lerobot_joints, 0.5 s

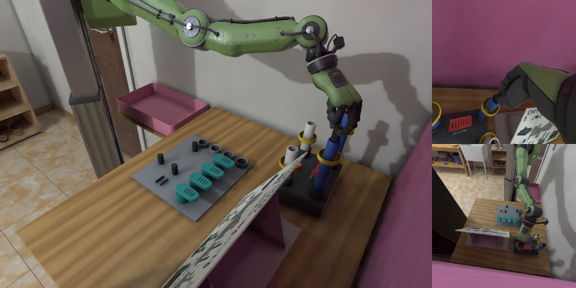R joints 57 50 35 -68 49, 527 -732 300, 11 -5 -99, 10 -99 6, 13, tips 14 33 124, 23 60 125, 6 61 125, -10 43 56. Torso joints 813. Base. Camera 85 -1156 662, 24 75 -61, 95 -30 0
{"j1.pos": 56.7, "j2.pos": 49.8, "j3.pos": 34.7, "j4.pos": -67.9, "j5.pos": 49.0, "grip.pos": 13, "thumb_x.pos": 14.0, "thumb_y.pos": 32.5, "thumb_z.pos": 124.1, "index_x.pos": 23.5, "index_y.pos": 59.7, "index_z.pos": 125.1, "middle_x.pos": 6.2, "middle_y.pos": 60.9, "middle_z.pos": 125.4, "ring_x.pos": -9.9, "ring_y.pos": 43.4, "ring_z.pos": 55.8, "t1.pos": 812.8, "forward.pos": 0.0, "left.pos": 0.0, "turn_left.pos": 0.0}

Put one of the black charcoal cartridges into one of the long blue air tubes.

{"j1.pos": 56.0, "j2.pos": 49.5, "j3.pos": 33.5, "j4.pos": -66.4, "j5.pos": 49.6, "grip.pos": 1, "thumb_x.pos": 15.0, "thumb_y.pos": 50.5, "thumb_z.pos": 118.1, "index_x.pos": 21.9, "index_y.pos": 51.3, "index_z.pos": 122.3, "middle_x.pos": 5.8, "middle_y.pos": 51.0, "middle_z.pos": 121.3, "ring_x.pos": -9.9, "ring_y.pos": 43.5, "ring_z.pos": 55.8, "t1.pos": 812.8, "forward.pos": 0.0, "left.pos": 0.0, "turn_left.pos": 0.0}
